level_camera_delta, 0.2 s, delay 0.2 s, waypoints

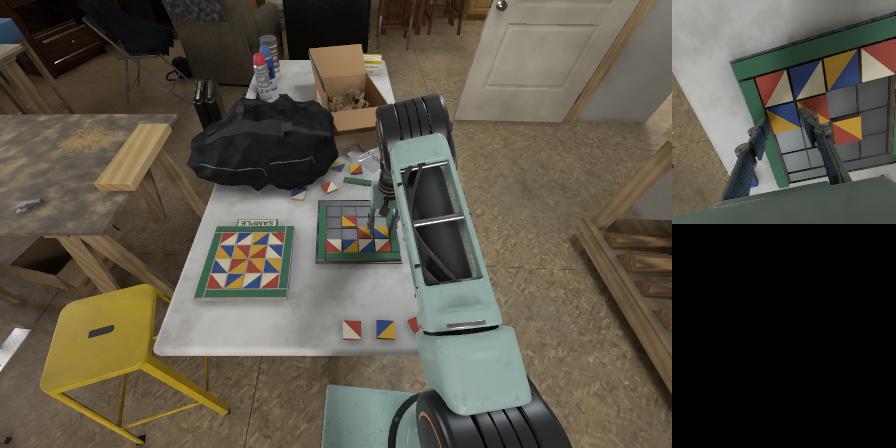R 149 756 614, 0 100 0, -100 0 -1, 53. Base. Camera 799, 0 77 64, 100 0 0

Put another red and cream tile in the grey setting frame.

R487464491500501500508 B500500500
